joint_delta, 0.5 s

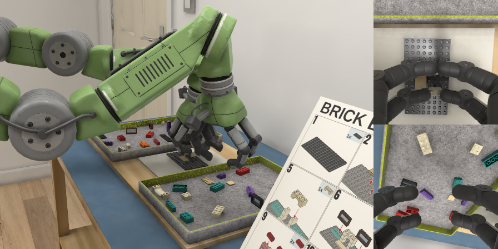R joints 9 -15 65 72 64 -142 -64, 521 -231 113, 22 10 -97, -42 91 0, 35, tips 18 -26 131, 18 25 130, -18 25 130, -18 -25 130. L joints -28 25 45 25 31 -128 -108, 567 10 41, 0 28 -96, 100 0 0, 0, tips 18 8 130, 18 -5 130, -18 -13 131, -18 13 131. Torso joints 682. Base. Camera 113 -865 425, 43 85 -31, 89 -45 1

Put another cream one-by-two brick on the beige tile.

R500501500499500500500499i500500500m500500500r500500500 L499487497511491514494500t500498499i500502499m500504498r500496498 B500500500
